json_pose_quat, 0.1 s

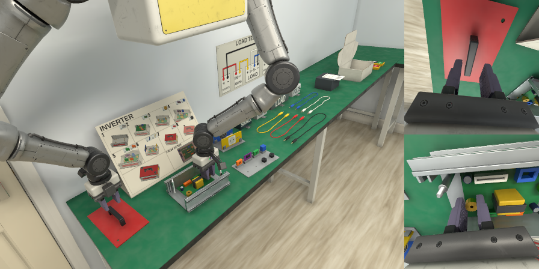R 50 -64 41, 0 0 -100, -4 100 0, 20. L 163 285 81, -1 0 -100, 7 -100 0, 34. Base. Camera -550 444 694, 66 -55 -52, -68 -72 -10
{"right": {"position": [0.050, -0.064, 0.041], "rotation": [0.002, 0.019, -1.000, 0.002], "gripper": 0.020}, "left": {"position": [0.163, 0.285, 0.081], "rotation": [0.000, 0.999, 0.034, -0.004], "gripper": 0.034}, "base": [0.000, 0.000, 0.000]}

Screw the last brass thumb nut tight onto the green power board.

{"right": {"position": [0.053, -0.062, 0.040], "rotation": [-0.001, -0.241, -0.971, -0.002], "gripper": 0.015}, "left": {"position": [0.164, 0.285, 0.082]}}
